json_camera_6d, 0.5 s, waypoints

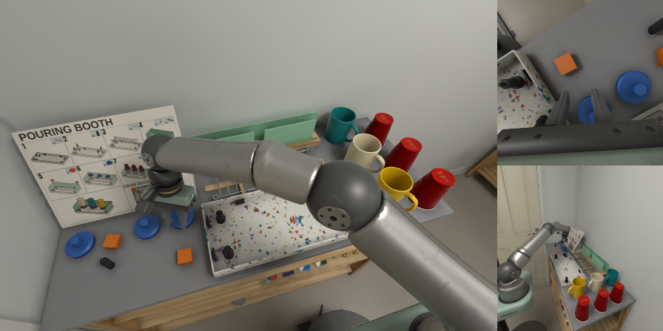R -194 151 631, -4 81 59, -98 -14 13, 33. Base. Camera 682, -1 -62 -78
{"arm": {"position": [-0.194, 0.151, 0.631], "rotation": [-0.185, 0.573, -0.798, -0.982, -0.141, 0.126], "gripper": 0.033}, "base": [0.000, 0.000, 0.000]}

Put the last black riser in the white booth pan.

{"arm": {"position": [-0.297, 0.190, 0.606], "rotation": [-0.554, 0.181, -0.813, -0.762, -0.503, 0.408], "gripper": 0.036}, "base": [0.000, 0.000, 0.000]}
